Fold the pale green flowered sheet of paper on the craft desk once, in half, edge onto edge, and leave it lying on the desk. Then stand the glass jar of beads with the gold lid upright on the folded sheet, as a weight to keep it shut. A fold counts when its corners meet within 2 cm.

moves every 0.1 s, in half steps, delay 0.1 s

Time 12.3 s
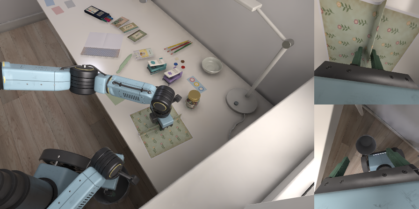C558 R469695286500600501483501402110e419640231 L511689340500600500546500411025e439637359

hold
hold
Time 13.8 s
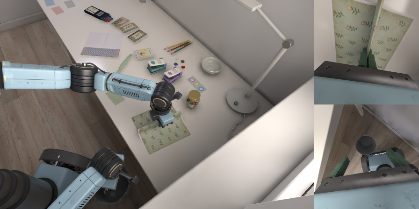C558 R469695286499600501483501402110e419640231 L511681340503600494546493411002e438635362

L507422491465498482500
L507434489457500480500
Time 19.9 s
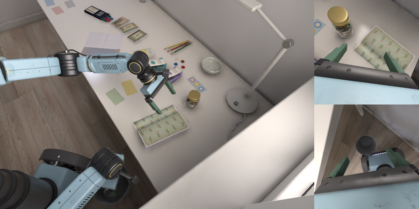C558 R469695286500600501483501402110e419640231 L522670361562575476461503408110e417647384

L562486528497424490500
L550488524497436492500
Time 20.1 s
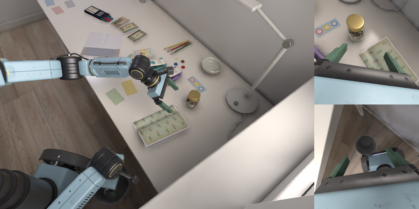C558 R469695286500600501483501402110e419640231 L529669364569572494489502401110e421648378

L537490519499450494500
L520494511500472498500
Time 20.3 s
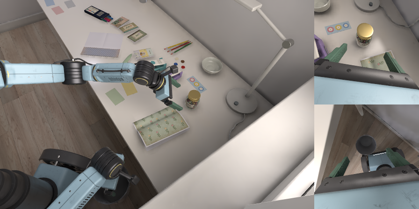C558 R469695286500600501483501402110e419640231 L534667366571570508511500401110e425648373

L506498503500490500500
hold
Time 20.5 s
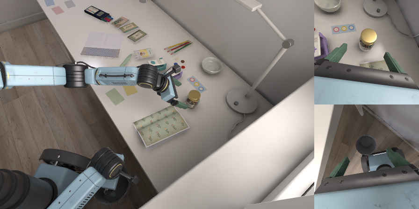C558 R469695286500600501483501402110e419640231 L536667367570570514520500402110e426647372

hold
hold
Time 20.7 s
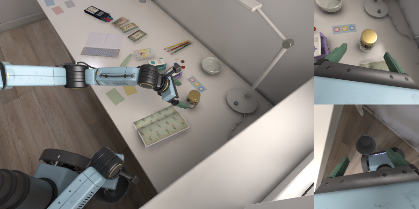C558 R469695286500600501483501402110e419640231 L536667367570570514520500402110e426647372

L514516502500500500482
L529530506
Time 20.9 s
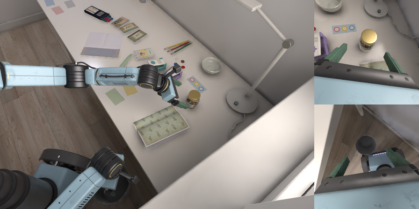C558 R469695286500600501483501402110e419640231 L537668368570570514520500402100e426647371

L541540507
L547542508
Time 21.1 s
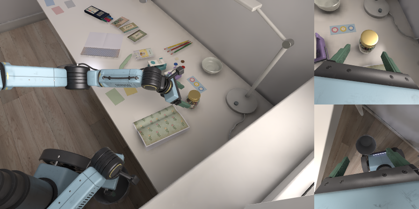C558 R469695286500600501483501402110e419640231 L541672368570570514520500402092e429646368

L547542508
L545540508500500498500
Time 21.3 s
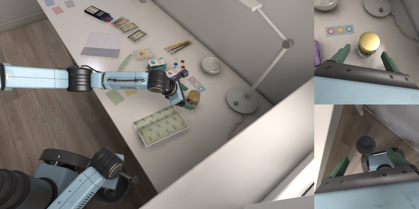C558 R469695286500600501483501402110e419640231 L546677369570570514520500402092e433644363

L537532507
L527524504
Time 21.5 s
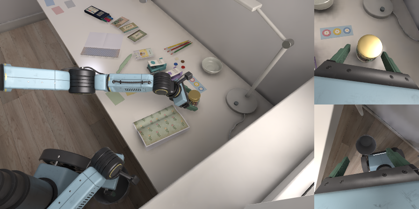C558 R469695286500600501483501402110e419640231 L551681370570570514520500402092e437640359

L514512502
L504504501502500500500
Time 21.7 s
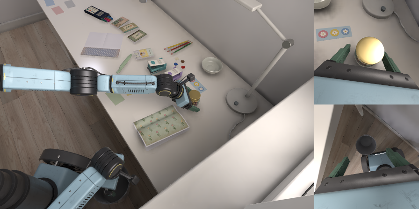C558 R469695286500600501483501402110e419640231 L552682370570570514520500402092e440637356

hold
hold
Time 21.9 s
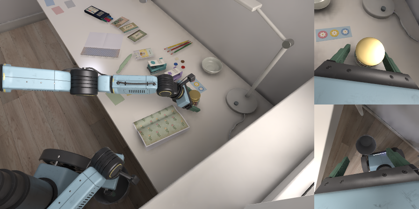C558 R469695286500600501483501402110e419640231 L552683370570570514520500402092e440637356

L500498500500500500460
L500500500500500500460
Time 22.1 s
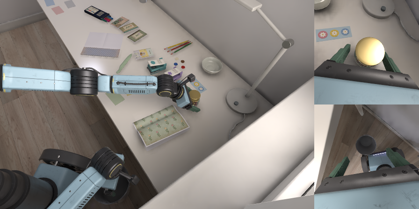C558 R469695286499600501483501402110e419640231 L552682370570569514520501402089e440637356

L500500500500500500460
L500500500500500500473
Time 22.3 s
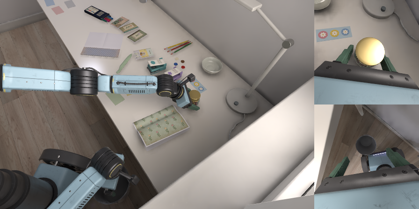C558 R469695286499600501483501402110e419640231 L552683370570570514520501402061e440637356

hold
hold
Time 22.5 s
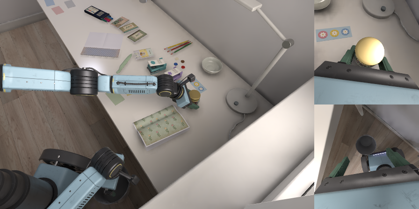C558 R469695286499600501483501402110e419640231 L552683370570569514520501402061e440637356

L500496500
L500476500
L500452498
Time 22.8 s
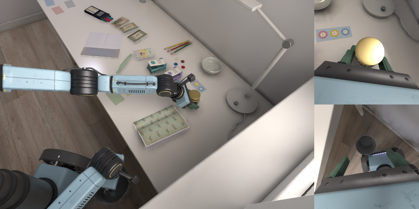C558 R469695286499600501483501402110e419640231 L552681370570570514520501402061e439637357

L497430494498502500500
L490422489498508500500
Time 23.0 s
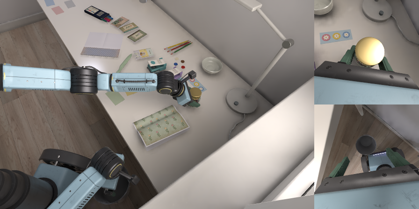C558 R469695286499600501483501402110e419640231 L552674370570570514519500402061e439637359

L469436466498520500500
L446460441500534500500
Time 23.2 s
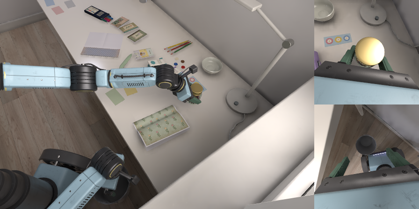C558 R469695286499600501483501402110e419640231 L549666367571570509513500401061e436639363

L434482426500542500500
L429494423498544500500
